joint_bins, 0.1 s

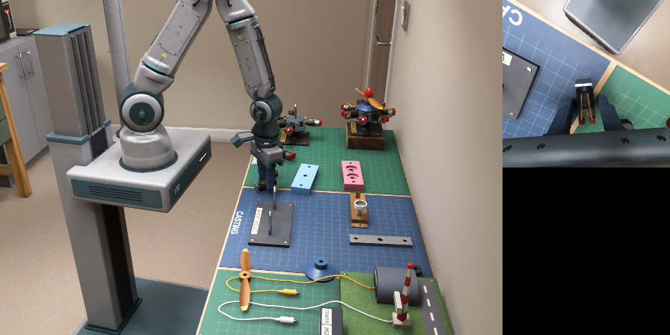R joints -25 27 -16 138 25 18 -54, 389 64 826, 0 0 -100, -66 75 0, 37. Torso joints 502. Base. Camera 692 -1147 1530, -24 85 -47, 96 27 -1

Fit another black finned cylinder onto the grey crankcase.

128 129 128 128 128 128 128 86 128 128 128 128
